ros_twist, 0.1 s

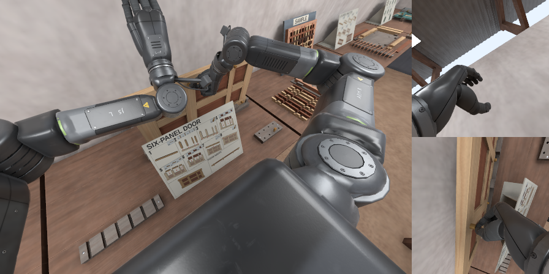R 475 -276 344, 59 70 -40, 0 -50 -87, 0, tips 15 42 124, 16 54 126, 6 44 66, -10 42 59, -21 41 54. L 494 -178 560, 98 -18 1, 2 7 -100, 60, tips 15 -9 124, 21 -84 126, 4 -84 126, -12 -84 122, -27 -87 109. Base. Head -35 55. Camera 50 -43 675, 47 -33 -82, -57 -82 0

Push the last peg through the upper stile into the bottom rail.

right_twist: {linear: {x: -0.020, y: -0.014, z: 0.006}, angular: {x: 0.00, y: 0.00, z: 0.00}}
right_gripper: {position: 0.000}
right_thumb: {thumb_x: 0.000, thumb_y: 0.000, thumb_z: 0.000}
right_index: {index_x: 0.000, index_y: 0.000, index_z: 0.000}
right_middle: {middle_x: 0.000, middle_y: -0.002, middle_z: 0.013}
right_ring: {ring_x: 0.000, ring_y: 0.000, ring_z: 0.000}
right_little: {little_x: 0.000, little_y: 0.000, little_z: 0.000}
left_twist: {linear: {x: -0.007, y: 0.012, z: -0.044}, angular: {x: 0.11, y: 0.05, z: -0.01}}
left_gripper: {position: 0.060}
left_thumb: {thumb_x: 0.000, thumb_y: 0.000, thumb_z: 0.000}
left_index: {index_x: 0.000, index_y: 0.000, index_z: 0.000}
left_middle: {middle_x: 0.000, middle_y: 0.000, middle_z: 0.000}
left_ring: {ring_x: 0.000, ring_y: 0.000, ring_z: 0.000}
left_little: {little_x: 0.000, little_y: 0.000, little_z: 0.000}
cmd_vel: {linear: {x: 0.000, y: 0.000}, angular: {z: 0.00}}
head: {pan: 0.00, tilt: 0.00}
